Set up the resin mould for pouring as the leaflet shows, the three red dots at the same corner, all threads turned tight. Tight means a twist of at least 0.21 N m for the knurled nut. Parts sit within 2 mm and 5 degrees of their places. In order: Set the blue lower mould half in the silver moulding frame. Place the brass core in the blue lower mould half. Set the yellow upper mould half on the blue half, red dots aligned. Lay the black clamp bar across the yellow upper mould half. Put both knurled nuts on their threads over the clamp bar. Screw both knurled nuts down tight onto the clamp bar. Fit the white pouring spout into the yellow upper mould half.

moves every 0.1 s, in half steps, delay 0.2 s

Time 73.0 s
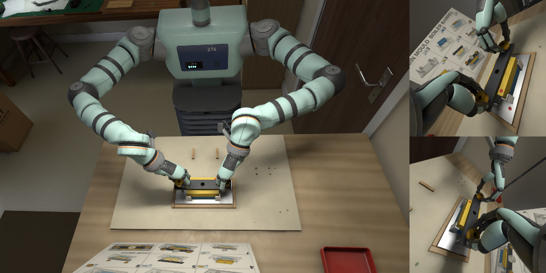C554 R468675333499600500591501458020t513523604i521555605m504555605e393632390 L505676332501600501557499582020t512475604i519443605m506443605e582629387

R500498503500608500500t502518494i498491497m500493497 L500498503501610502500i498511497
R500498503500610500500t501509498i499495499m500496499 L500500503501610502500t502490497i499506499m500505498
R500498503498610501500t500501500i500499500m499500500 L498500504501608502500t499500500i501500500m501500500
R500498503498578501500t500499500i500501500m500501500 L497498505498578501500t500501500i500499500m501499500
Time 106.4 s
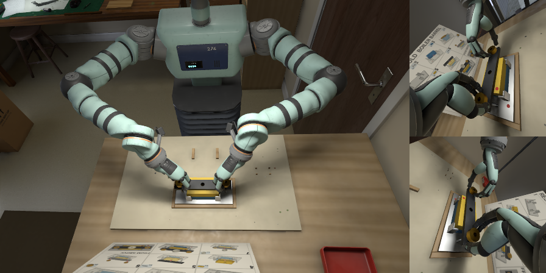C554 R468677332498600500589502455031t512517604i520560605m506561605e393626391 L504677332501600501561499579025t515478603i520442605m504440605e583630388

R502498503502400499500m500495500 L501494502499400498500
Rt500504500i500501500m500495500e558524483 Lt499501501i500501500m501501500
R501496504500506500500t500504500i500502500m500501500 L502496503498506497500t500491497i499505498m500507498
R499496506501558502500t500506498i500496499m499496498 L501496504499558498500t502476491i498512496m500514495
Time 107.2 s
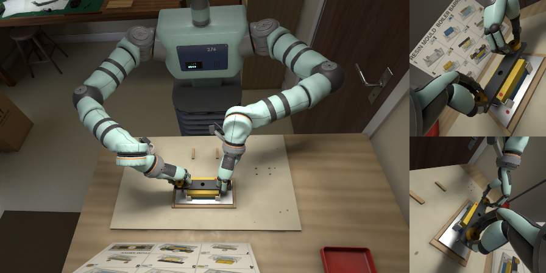C554 R468677332498600500597502478020t511523604i521556605m505555604e398636387 L504677332501600501539498592019t514475604i520445605m505442605e578624386

R501496504499608498500t507534483i497483494m500484493 L500494500501608502500t502472487i498514495
R501496502499610498500t506530486i498484495m501486494e533446490 L499494498501610502500t501474489i498512496m500514495
R501496502499610498500t504522492i499489497m500490496 L497494500500610503500t500481493i498508498m499510497
R502496503497610500500t501508498i498497499m499496499 L497494502500610503500t499493498i499503499m500503499
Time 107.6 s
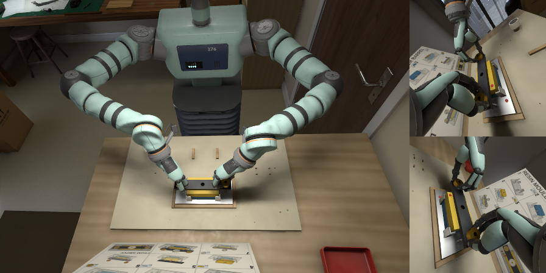C554 R468677332499600501549502413019t512524604i521556605m505555605e393624391 L504677332502600501594498533018t515475604i521446604m506443605e582633387

R503496500498602501500t501500500i499501500m499500500 L496494501501602502500t499500500i500499500m500499500
R501494502498564501500t501499500i499502500m499501500 L494494502501564502500t499500500i500499500m501498500
R500494503497522502500t501500500i499503500m499502500 L494496505501524502500t499500500i500498500m500497500
Rt501499500i499503500m499502500 L497496505500506500500t498500499i500498500m500497500
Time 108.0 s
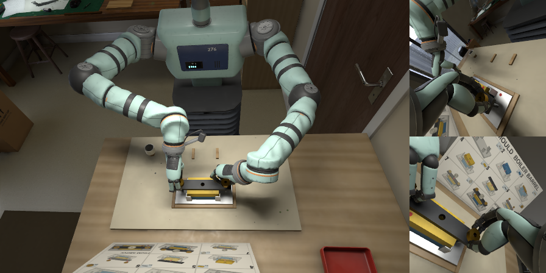C554 R468677332501600501475501403023t510521604i520556605m504556605e406615386 L505677332500600500591500458022t517478605i521445605m505442605e565638381

Rt501497499i500504500m500503499 Lt498501499i500497500m500497500
Ri500502500 L497496502t497501499m500499500
Rt501497500i501500500m500502500 Lm500501500
Rm501501501
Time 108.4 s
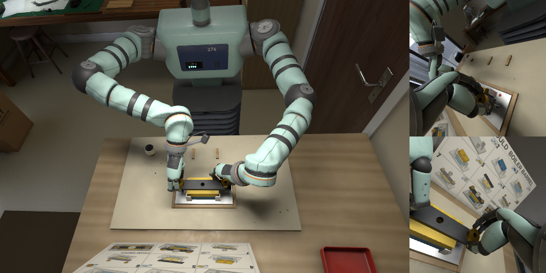C554 R468677332500600500471500404028t511519604i520561605m503558605e409613386 L504676332500600500589500454027t516480604i521442605m505439605e562638380

Rt501499501i500500501m501501501
Ri500501500
Rm501501500
hold
Lt498498499
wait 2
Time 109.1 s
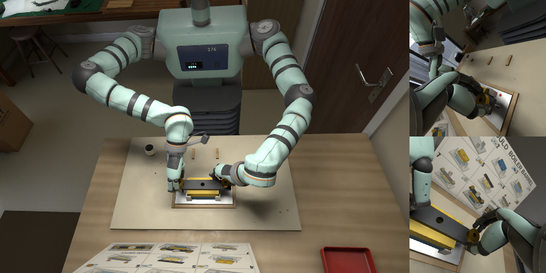C554 R468677332500600500471500404032t512517604i520561605m505561605e409613386 L504676332500600501589500454028t514481603i521441605m505440605e561638380

Lt498497500
Lt499497500
hold
R498500501500498500500 L500498503500498500500
R499504498500494500500 L502502503500494500500
R499504498502474499500 L502504503500474500500
R498500501502442499500 L500502503499440498500
R500496503500420500500 L500498503499420498500t500498500
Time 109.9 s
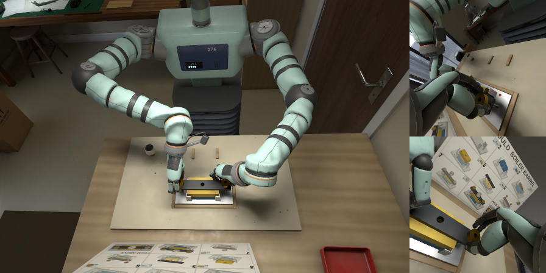C554 R468678332500600500476500403032t512517604i520561605m505561605e409614386 L505677332500600501591500459027t514480604i521441605m505440605e562638380

R500496503499412498500t500501500e445532518 L501496504498414501500
R498498504499412498500 L501496504498412501500t501498499
R498498504499412498500 L500496503498412501500
R498498501502414499500 L500496503498414501500t501501500
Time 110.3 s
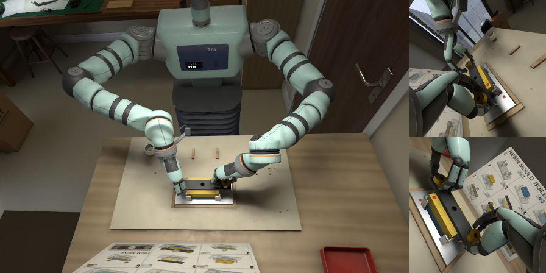C554 R468678332499600501527501404032t512517604i520561605m505561605e397620389 L505678332501600500600499509026t513479604i521441605m505440605e577638385

R500496500502414499500 L500496503500414500500t501502501
R501496504500412497500t500505500i500499500m500495500 L500496503500412500500t499504501i499504500m500505500
R503498508500410497500i501500500 L499496506498412501500
R504498512502430499500t500505500i503501500m500495500 L501496504498432501500
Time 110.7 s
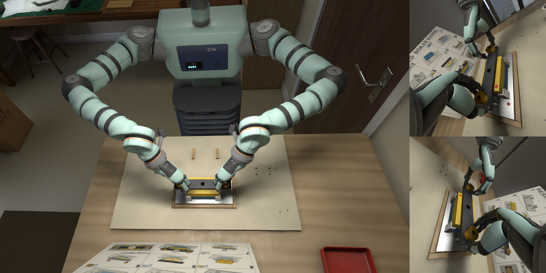C554 R468678331499600500580501441034t513518604i519566606m505561605e392627390 L505678332501600501572499569026t514479603i521441605m505440605e583629388

R507498515502466499500t500504500i504502500m500496500 L502496503498468501500t500493499m500502499
R507500515501504502500t501513496i505494499m500493497 L504498505500508500500t502476493i499506498m499508496
R507500515501538502500t503527489i504485498m500487494 L502500506502542499500t505462485i498512495m499514493
R507498515503558500500t505535481i503478496m500483491 L502498503502562499500t506461483i498516494m499514493
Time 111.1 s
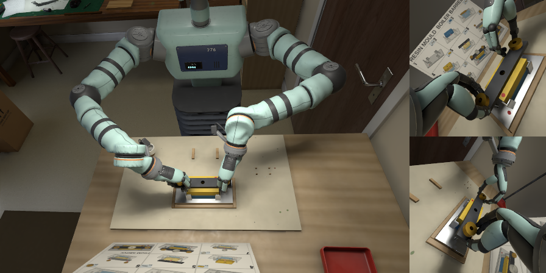C554 R467677330501600499598499481027t513523604i514570605m505555605e396634388 L504677332500600500534500594025t512483604i520447604m505445604e580624387

R507496512503564500500m500488494 L501496504500568500500t505463483i498518493m500516493
R510496513502564499500t508530483m499495498 L501496504498568501500i498519493m500516493
R513494510502566499500t508526486i501489498m499499500 L502498503501568502500t505465484i497517493m499515493
R515494509502568499500t508520490i501495499m499501501 L502498503501568502500t505468486i496514494m498513494
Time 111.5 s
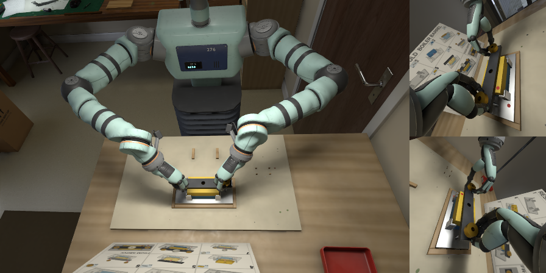C554 R466678331499600500584501446007t508532602i517561604m505541599e392629391 L504677332501600500567499574019t512478604i520446604m505447603e583628388

R515494509500568500500t509513495i501500501m500502502 L502498503501568502500t505473490i497511496m499510496
R512494509500552500500t508504499i501505501m501503502 L502496503500552503500t504476492i498510497m501509496
R513492507499524498500t508501501i501502501m501501502 L502496503500524503500t502478493m501508497
Rt507487505i502497501m501507503 Lt501479493
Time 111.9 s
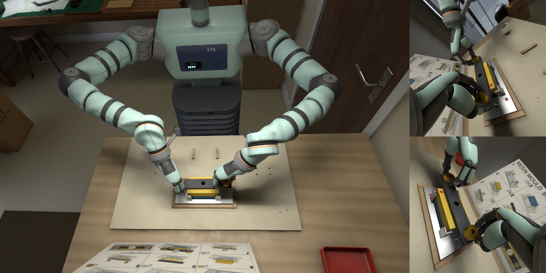C554 R467678331500600500542500409002t505537600i518556604m504546602e394621391 L504677332501600500597499526019t513478604i520446604m504447604e581635387

Rt510486505i501495501 Lt500480494
Rt513487504 L501496504500500500500m500508497
Rt515492502 Lt500479493
Rt515496501 Lm500509496
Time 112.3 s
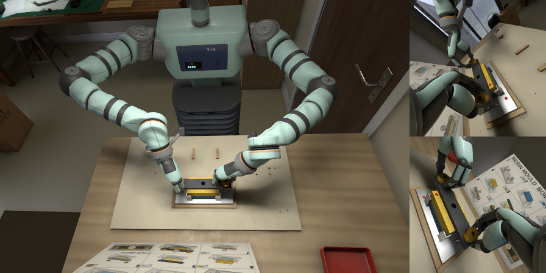C554 R467678331500600500537500407014t504527603i520555605m506551604e395620390 L504677332500600500598500520020t513479604i520445605m505446604e580636386

R501496502500500500500t513500500
R498496501t507504499i500498499 L501496504
Rt502506499
Rt501507499
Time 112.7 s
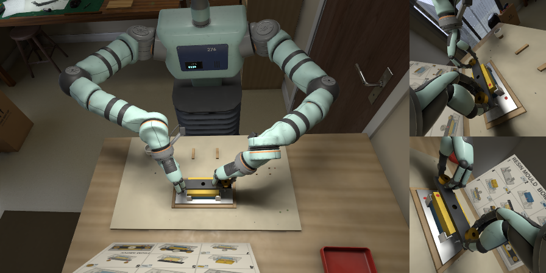C554 R468677331500600500538500407025t519517606i520555606m506553605e395619390 L504678332500600500598500520020t512478604i520445605m505446605e579636386

Rt500508499
Rt498502499i500504500m500506501 Lt501486497i499508498m500507498
R500496503500496500500t496500499i500507500m500508501 L501496504500496500500t500497499i500502499m500502499
R501496502500492500500t495500498m500507500 L501496504500492500500t500501500i500499500m500499500
R501496502498490501500t495500499 L501496504500490500500t500501500i500498500m500499500
R500496503498482501500t495501499i500501500 L501496504500480500500t500502500i500498500m500498500
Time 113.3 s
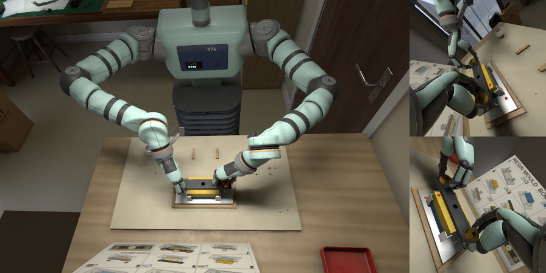C554 R468677331500600500540500408029t518518605i520560605m506559606e395620390 L504677332500600500598500522022t511479604i521445605m505445605e579636386

R500498503500452500500t496502499 L501496502500450500500t500502500i500498500m500498500
R500498503502424499500 L501496502500424500500t500503500i500497500m500497500
R498496501500414500500t499500500 L500496503500416500500m500497499
R498496501499414498500t500502501i500496500m500496500 L500496503500414500500t502495500i499504500m501504500
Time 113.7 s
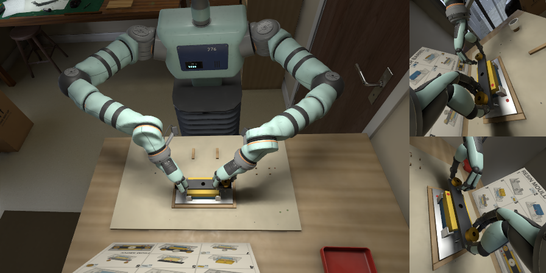C554 R468678332499600500563501422031t513518604i520562605m506561605e393622391 L505677332500600500587500549027t511481604i521442605m505442605e582634387

R498498501502414499500i500495500m500495500 L500498503500412500500
R500498503500424500500t501503501i500495500m500495500 L498496501500424500500
R501498504499456498500t500504500i499500500m500495500 L500496503499458498500t500496500i500499500m500499499
R501498504500496500500t500504500 L501496504499494498500t501489498i500504499m499505498
